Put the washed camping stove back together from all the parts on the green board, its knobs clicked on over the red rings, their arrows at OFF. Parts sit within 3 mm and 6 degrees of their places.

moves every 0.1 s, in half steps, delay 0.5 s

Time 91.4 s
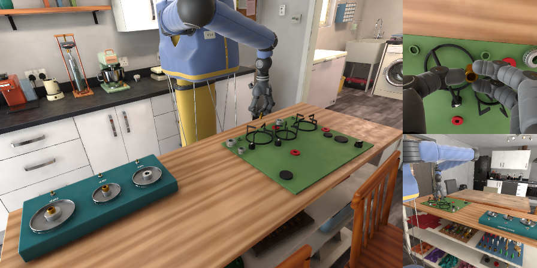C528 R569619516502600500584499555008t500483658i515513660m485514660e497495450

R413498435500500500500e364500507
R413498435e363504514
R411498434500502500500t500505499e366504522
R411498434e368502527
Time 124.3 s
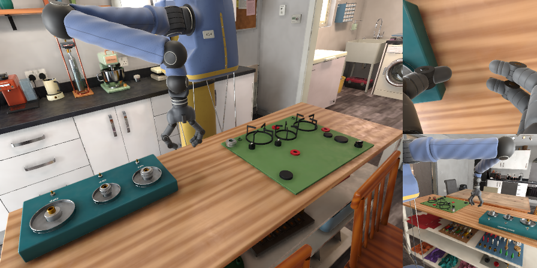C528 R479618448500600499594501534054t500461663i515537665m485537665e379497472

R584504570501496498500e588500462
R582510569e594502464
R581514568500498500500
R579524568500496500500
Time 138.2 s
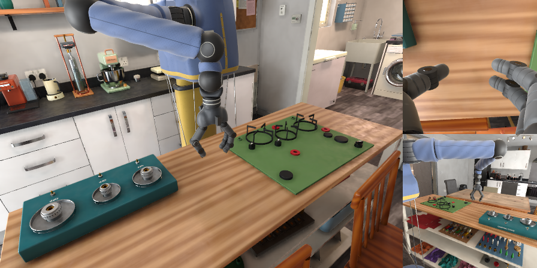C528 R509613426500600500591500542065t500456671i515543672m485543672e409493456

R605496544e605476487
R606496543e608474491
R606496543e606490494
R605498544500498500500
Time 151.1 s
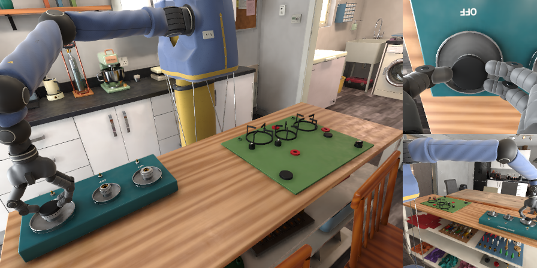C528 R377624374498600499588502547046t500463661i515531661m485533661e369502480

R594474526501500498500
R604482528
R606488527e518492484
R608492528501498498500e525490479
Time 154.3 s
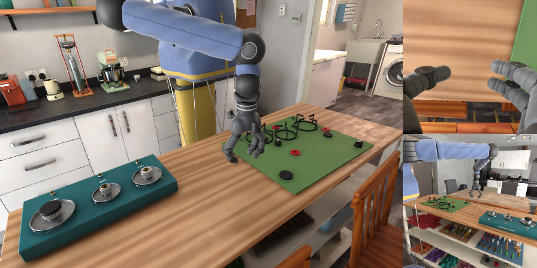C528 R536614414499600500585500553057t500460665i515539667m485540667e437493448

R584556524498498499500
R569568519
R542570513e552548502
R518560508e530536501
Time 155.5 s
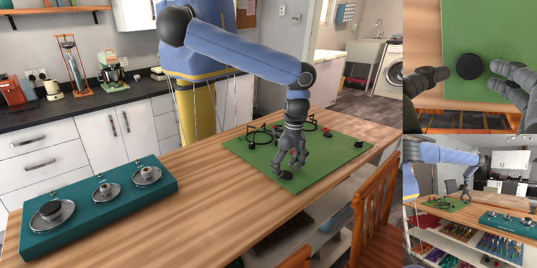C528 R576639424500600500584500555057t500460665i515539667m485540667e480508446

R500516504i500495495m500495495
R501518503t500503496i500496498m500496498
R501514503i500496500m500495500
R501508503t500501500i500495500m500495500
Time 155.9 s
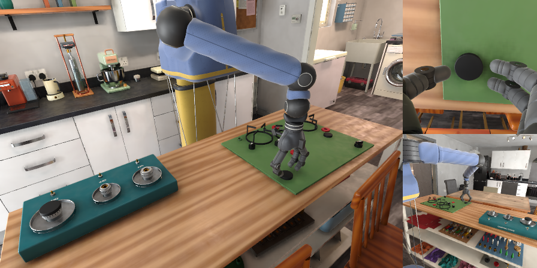C528 R577639424500600500584500555057t500460665i515539667m485539666e480508446

Rt500502500i500495500m500495500
Rt500503500i500495500m500495500
Rt500498501i500495500m500495500
Rt500502500i500499500m500499500
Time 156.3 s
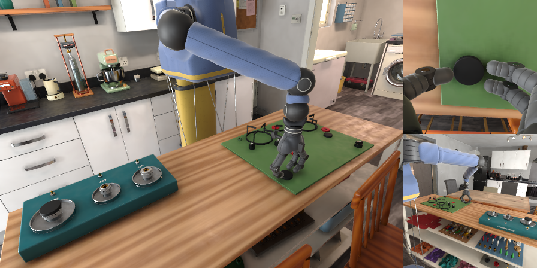C528 R577643424500600500584500555045t500465658i515532660m485532660e481510446

Rt500505499i500498499m500498499
Rt500508498i500497498m500497498
R499494502t500509497i500495497m500495497
R498480504
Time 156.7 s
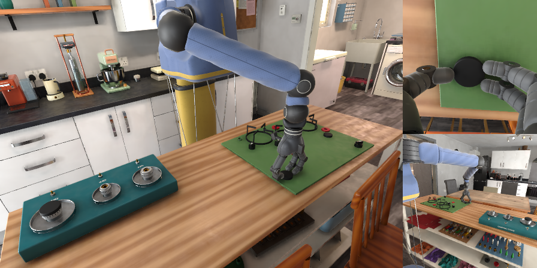C528 R577644424500600500584500555039t500466659i515527661m485527661e481511447

R498462504
R492436503
R479418503
R458410500e449450496
R436418501e437452497
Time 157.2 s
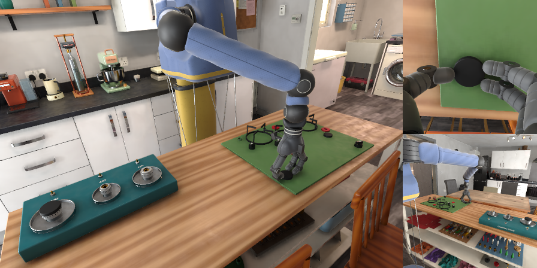C528 R576644424500600500584500555039t500466659i515527661m485528661e481511447

R415432498e421462499
R404448497e407470501
R394470499e405488504
R393476497e404492508
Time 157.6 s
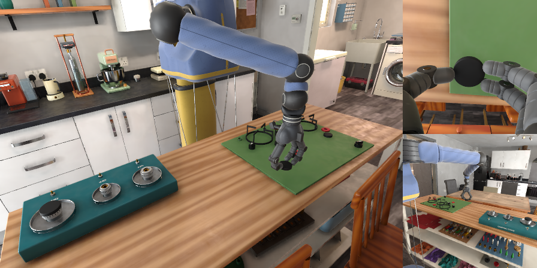C528 R572628424500600499584500555039t500466659i515528660m485528660e472502446

R391486498e406498512
R393488499501500503500e407498514
R392494500e406504518
R393496498e408504521
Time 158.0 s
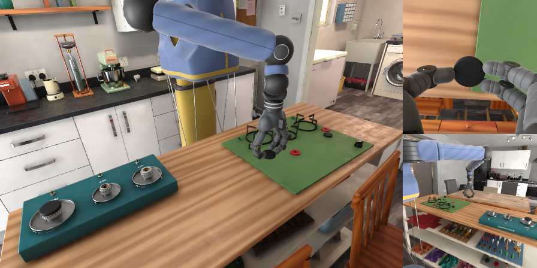C528 R555617423500600499584500555039t500466659i515528660m485528660e457495446

R391498498e404506526
R391496498e407504529
R390496500e410504533
R392496500
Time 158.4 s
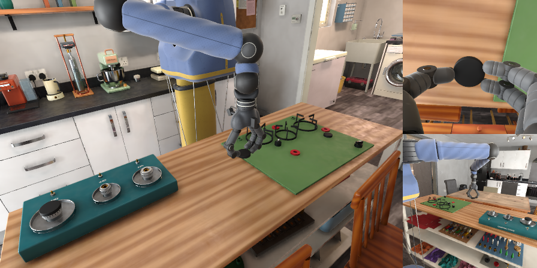C528 R531615422500600499584501555039t500466659i515528660m485528660e435493448

R391496498
R391496498
R393498499
R393498499e421510547
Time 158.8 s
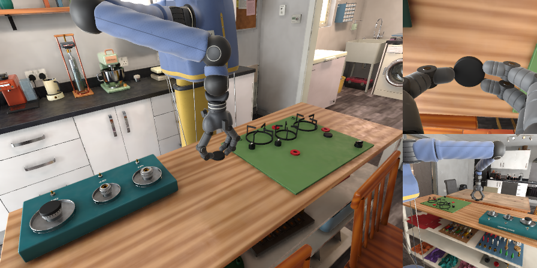C528 R505615421500600499584501555039t500466659i515528660m485528660e409493456

R391498498e427508548
R393498499
R392504500
R397506498499500502500
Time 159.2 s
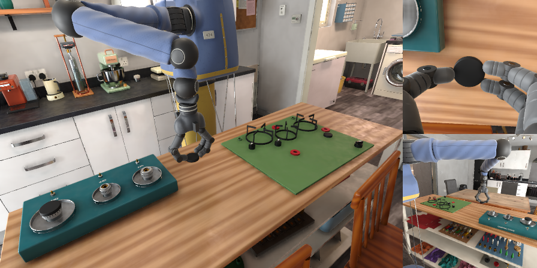C528 R484615420500600499584501555039t500466659i515528660m485528660e394496463

R415510498
R436514499
R466518502
R489516504
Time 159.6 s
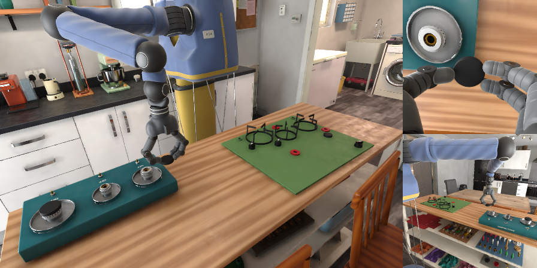C528 R457616418499600499584501555039t500466659i515528660m485528660e372499477

R501508503
hold
hold
hold
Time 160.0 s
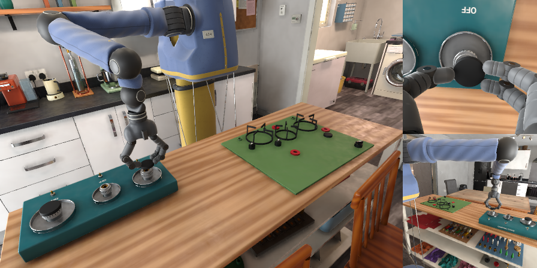C528 R443619418499600499584501555039t500466659i515527660m485528660e365502484

hold
hold
hold
R503494504
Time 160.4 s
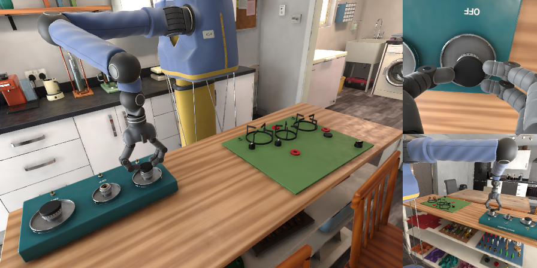C528 R443621418499600499584502555039t500466659i515528660m485528660e364503484

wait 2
R501496503
hold
R499496502
R497498501
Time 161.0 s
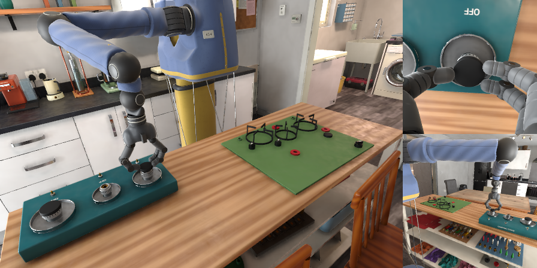C528 R443621418499600499584502555039t500466659i515528660m485528660e364503484

R499502502
R501506503
R501508503
R500508504
R500506504
R500504504
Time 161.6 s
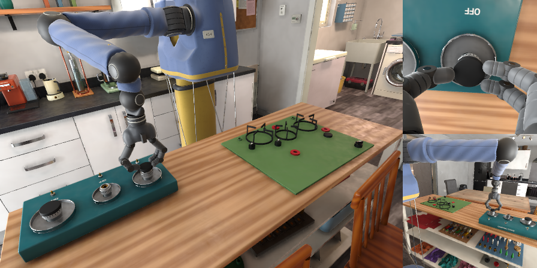C528 R443621417499600499584502555039t500466659i515528660m485528660e364503484

hold
R501496503
hold
hold
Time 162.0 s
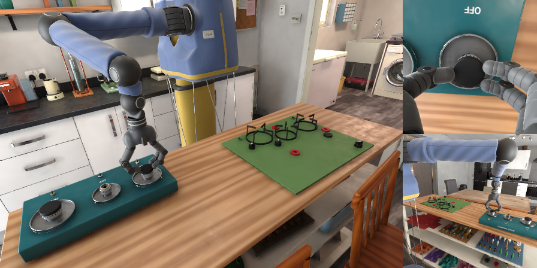C528 R443624417499600499584502555039t500466659i515528660m485528660e365503484

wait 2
Rt500508496i500495499m500495499
Rt500507497i500496499m500496499
Rt500503499i500498500m500498500
R501494503t500499500i500500499m500500499
Rt500497500i500502499m500502499
R501490503t500496500i500504500m500504500
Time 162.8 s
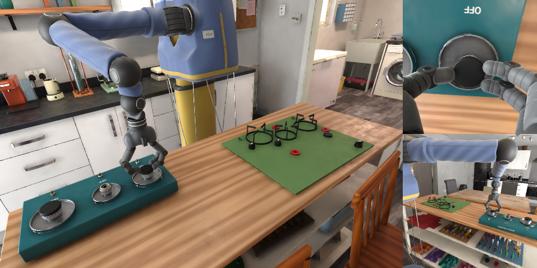C528 R443624417499600499584502555039t500466659i515528660m485528660e365503483

R505478504t500495501i500505500m500505500
R512468508t500499500i500505500m500505500
R538470518501500498500i500503500m500503500
R570478530t500502499
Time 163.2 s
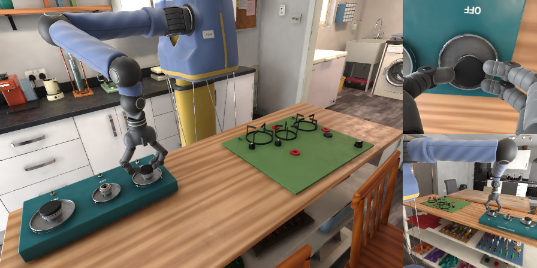C528 R443624417499600499584502555039t500467659i515528661m485528661e365503484

R592486539
R603490539e554486455
R607492541503502499500e560488453
R606492543e561486454
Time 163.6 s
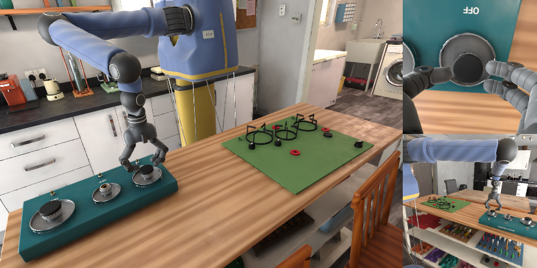C528 R444621418499600499584502555048t500462659i515533660m485533660e365503484

R603496544501502498500
R606496543
R605498544
R604496542500500500500e583492455
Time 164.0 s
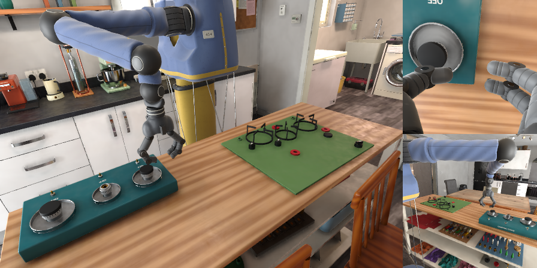C528 R464618426499600499584501555048t500464659i515534660m485534660e376500474

R605496540500502500500e586492456
R606496543e587496459
R605496544e590498463
R606496543501502498500e589498466
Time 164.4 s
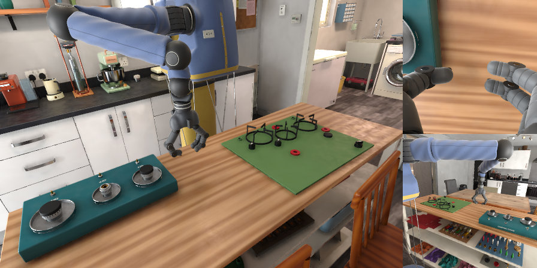C528 R484617433500600500585500553048t500464659i515534660m485534660e387498466

R604498542e596502470
R604496542e597500472
R606496543
R606498543498502499500
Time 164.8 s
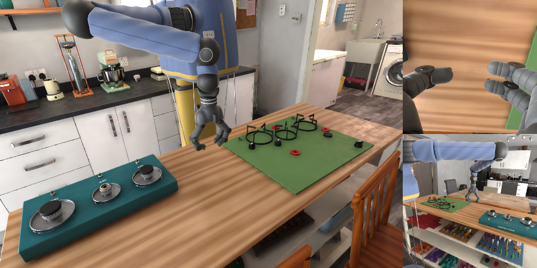C528 R507617442499600500585501553048t500464659i515534660m485534660e407497457

R606498543e609492484
R604496542e612470491
R604496542e608474495
R603496544501502498500e602496499
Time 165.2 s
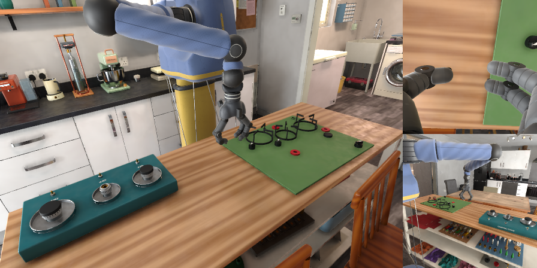C528 R529617451499600500585500552048t500464659i515534660m485534660e428496450

R604496542e600508503
R604496542e605512507
R606498543498502499500e601508510
R606496543e602506514
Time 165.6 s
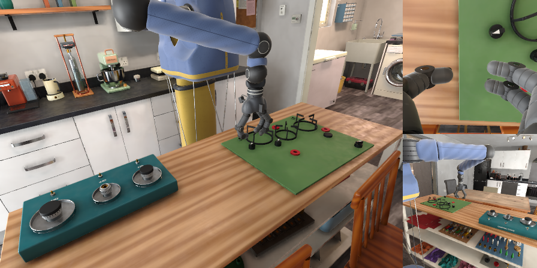C528 R552617459499600500586501551048t500464659i515534660m485534660e453493446

R605498544e602514519
R606496543e603492526
R604500542e610478534
R604496542498502499500e606482538
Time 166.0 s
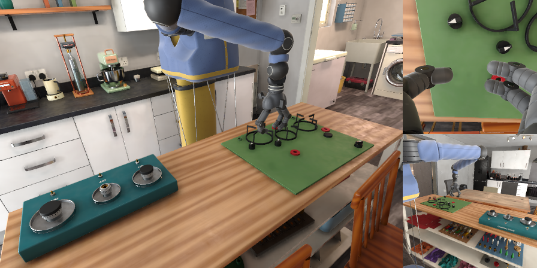C528 R574617468499600500586500550048t500464659i515534660m485534660e476492447

R606496543e598504537
R603502544501502498500e594520539
R605502540e592518543
R604512542e594526548
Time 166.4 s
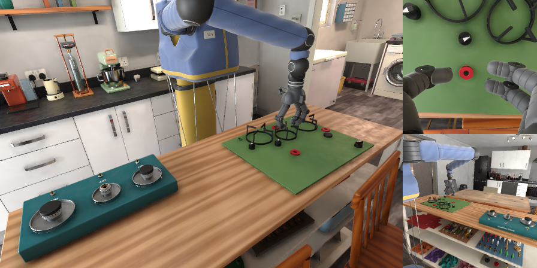C528 R597618477499600500587500549048t500464659i515534660m485534660e500492451

R602520541e597528556
R598530541498502499500
R589548537
R576562531
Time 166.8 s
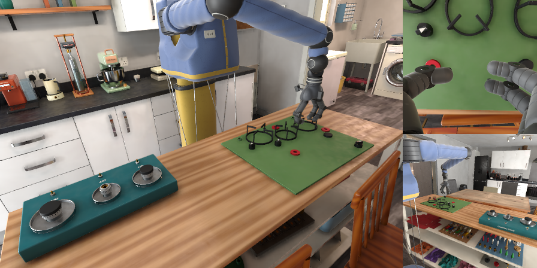C528 R619617485499600500588500548048t500464659i515534660m485534660e522490460

R548572520
R524566511
R507548503497500497500e515536511
R499530502e508518506
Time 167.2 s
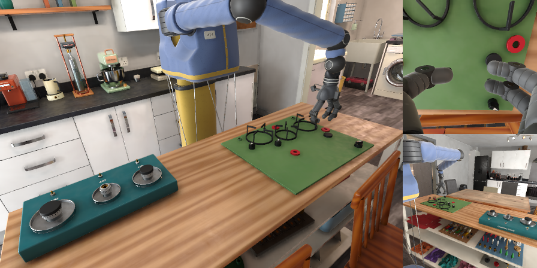C528 R641623494499600501588501547048t500464659i515534660m485534660e543496472

R499512502e501512503
R498506504e502514501
Re502508501
hold
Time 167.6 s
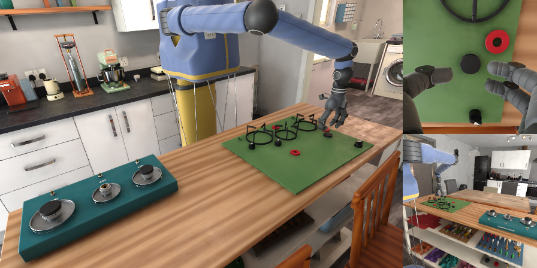C528 R653636498499600501588501547048t500464659i515534660m485534660e555507480

hold
hold
hold
R496500503
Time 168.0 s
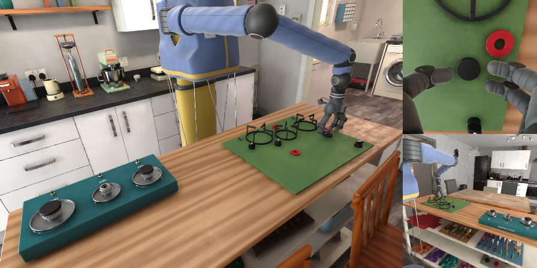C528 R653641498500600500588500547048t500464659i515534660m485534660e555510481

hold
hold
hold
R499502502t500505500i500495500m500495500
R499508502
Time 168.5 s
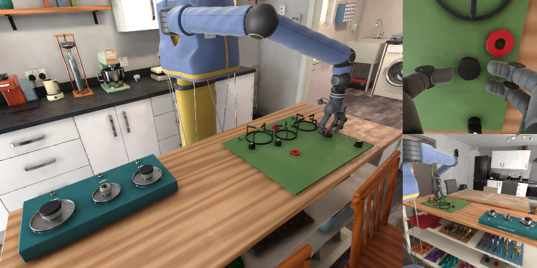C528 R653641498500600500588500547048t500464659i515534660m485534660e555510481

R498510504i500495500m500495500
R501506503t500505500i500495500m500495500
R501504503t500505500i500495500m500495500
R499502502i500495500m500495500
Rt500498500i500495500m500495500
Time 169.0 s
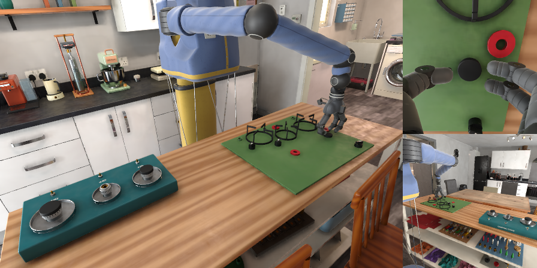C528 R652642498500600500588500547043t500466659i515532660m485532660e555511481

Ri500495500m500499500
Ri500495500
Ri500495500
Rt500502500i500499500m500499500
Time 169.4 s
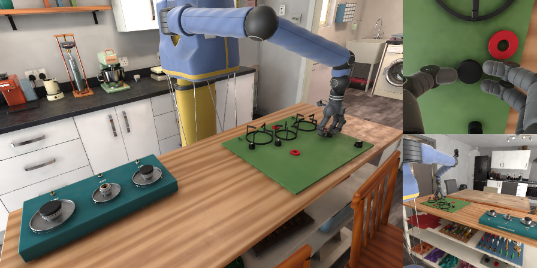C528 R652644498500600500588500547033t500471659i515526660m485527660e555512481

Rt500505499i500499499m500497499
hold
R501496503i500498498
R501492503t500506498i500496498m500496499
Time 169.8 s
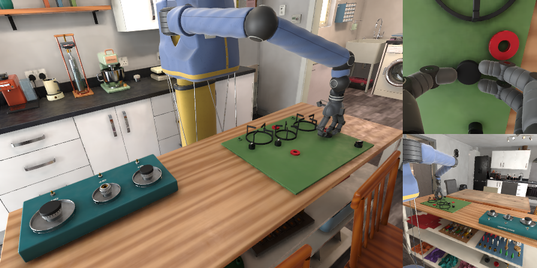C528 R652644498500600500588500547030t500470659i515521660m485524660e555512481

R501478503i500495498
R499460502m500495498
R491436500t500506497e492458489
R482418496t500507497
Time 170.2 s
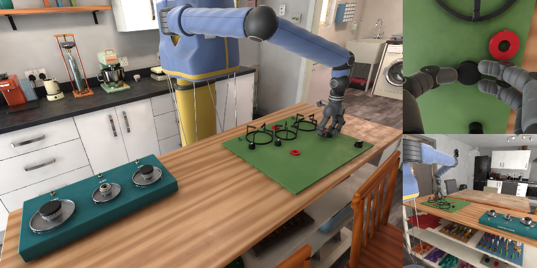C528 R652644498500600500588500547029t500471659i515521661m485523660e555512481

R464408488i500494498m500494498
R445414481t500508496i500494497m500494497
R428428471
R413444464e422460450
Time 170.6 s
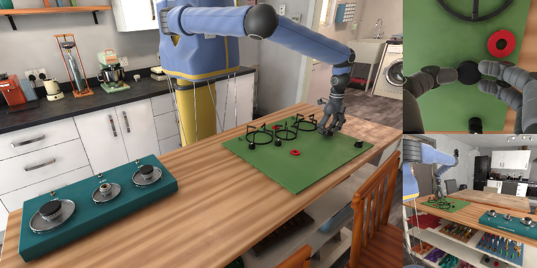C528 R652640498500600500588500547029t500471660i515521661m485523661e554509480

R403462462e418464453
R401472463
R399484462
R400490460501500503500
